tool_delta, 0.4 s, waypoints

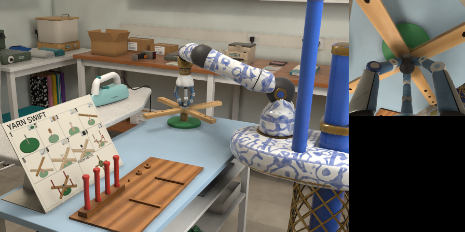R 60 577 2046, 1 100 1, 91 0 -42, 24, tips 0 -20 146, 17 11 147, -17 10 146. Base. Camera 1465, 0 30 95, 100 -2 0

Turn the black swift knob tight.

R500500498500500500504t500497500i502501500m498501500
